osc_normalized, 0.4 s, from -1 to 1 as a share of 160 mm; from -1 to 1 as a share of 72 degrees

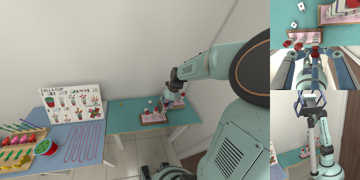R 387 -70 1001, 0 1 -100, -56 -83 0, 19, tips 0 -16 146, 15 9 146, -16 9 146. Base. Camera 53 199 1523, 69 -9 -72, -13 -99 0

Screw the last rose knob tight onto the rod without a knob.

[0.007, -0.009, -0.004, -0.004, -0.001, -0.576, 0.93, 0.000, 0.000, 0.000, 0.000, 0.000, 0.000, 0.000, 0.000, 0.000, 0.000, 0.000, 0.000]
